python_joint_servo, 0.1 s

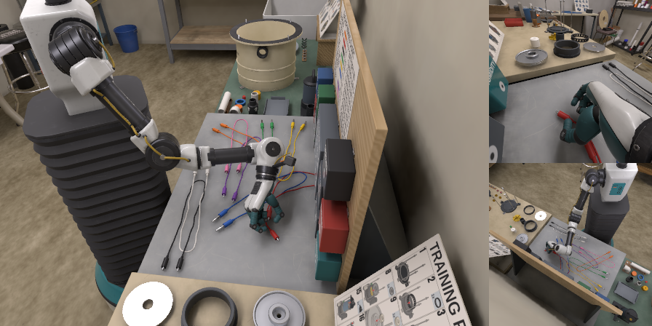R joints 22 21 61 -24 -105 160, 382 -552 819, 16 -51 -84, -95 -31 0, 18, tips 17 23 107, 17 68 108, 6 43 74, -10 40 66, -22 39 59. Torso joints 379. Base. Camera 123 -1119 1583, 25 73 -64, 93 -36 -5
arm.servo_j([0.392, 0.364, 1.067, -0.418, -1.836, 2.787])
arm.gripper.move(0.018)
arm.move_thumb(0.017, 0.023, 0.107)
arm.move_index(0.017, 0.068, 0.108)
arm.move_middle(0.006, 0.043, 0.074)
arm.move_ring(-0.010, 0.040, 0.066)
arm.move_little(-0.022, 0.039, 0.059)
torso.move(0.379)
base.move(0.000, 0.000, 0.000)

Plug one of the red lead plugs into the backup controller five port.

arm.servo_j([0.505, 0.354, 0.863, -0.406, -1.820, 2.904])
arm.gripper.move(0.012)
arm.move_thumb(0.017, 0.028, 0.105)
arm.move_index(0.018, 0.063, 0.106)
arm.move_middle(0.006, 0.043, 0.072)
arm.move_ring(-0.010, 0.040, 0.065)
arm.move_little(-0.022, 0.039, 0.058)
